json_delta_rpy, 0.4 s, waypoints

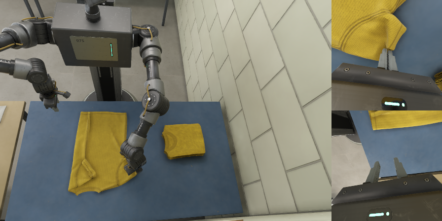R 351 -204 982, 0 0 -100, 100 8 0, 39. L 657 197 814, 0 0 -100, -55 83 0, 3. Base. Camera 926 159 2075, -44 17 -88, 7 99 15

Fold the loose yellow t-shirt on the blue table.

{"right": {"position": {"x": 0.5, "y": 0.0, "z": -0.2}}, "left": {"position": {"x": -1.9, "y": 10.4, "z": 3.4}, "rotation": {"roll": -0.1, "pitch": 0.1, "yaw": -0.1}, "grip": 0.00}}
